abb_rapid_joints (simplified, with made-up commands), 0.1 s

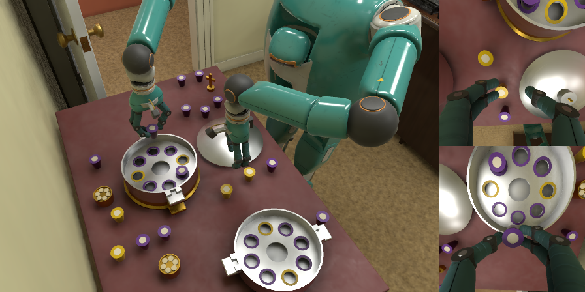R joints 98 28 -89 59 102 -79 52, 560 -53 928, -1 0 -100, 100 -6 -1, 24, tips 0 -21 145, 12 21 146, -12 20 146. L joints 85 54 -82 112 -95 78 -29, 405 136 895, 2 1 -100, -25 -97 -1, 43, tips 0 31 146, 12 -29 147, -12 -29 147. Torso joints 487. Base. Camera 796 657 1680, -36 -55 -75, -84 55 0
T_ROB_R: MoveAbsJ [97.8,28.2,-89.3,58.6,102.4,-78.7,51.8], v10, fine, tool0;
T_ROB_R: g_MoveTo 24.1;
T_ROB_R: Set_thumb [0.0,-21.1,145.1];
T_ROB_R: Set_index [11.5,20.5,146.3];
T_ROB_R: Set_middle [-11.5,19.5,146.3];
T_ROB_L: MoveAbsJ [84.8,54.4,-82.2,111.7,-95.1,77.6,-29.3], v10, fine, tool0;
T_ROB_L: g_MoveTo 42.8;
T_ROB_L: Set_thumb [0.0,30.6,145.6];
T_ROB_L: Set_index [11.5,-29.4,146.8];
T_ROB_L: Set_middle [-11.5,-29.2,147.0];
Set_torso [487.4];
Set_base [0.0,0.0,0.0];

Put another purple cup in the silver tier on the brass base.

T_ROB_R: MoveAbsJ [96.9,23.9,-89.5,51.3,102.0,-78.2,48.9], v300, fine, tool0;
T_ROB_R: g_MoveTo 9.4;
T_ROB_R: Set_thumb [0.0,-19.1,145.2];
T_ROB_R: Set_index [11.5,18.7,146.1];
T_ROB_R: Set_middle [-11.5,16.1,145.5];
T_ROB_L: MoveAbsJ [82.2,60.1,-82.4,123.4,-97.6,77.4,-9.6], v500, fine, tool0;
T_ROB_L: g_MoveTo 43.0;
T_ROB_L: Set_thumb [0.0,30.5,145.5];
T_ROB_L: Set_index [11.5,-29.1,146.7];
T_ROB_L: Set_middle [-11.5,-29.3,146.9];
Set_base [0.0,-0.3,0.0];
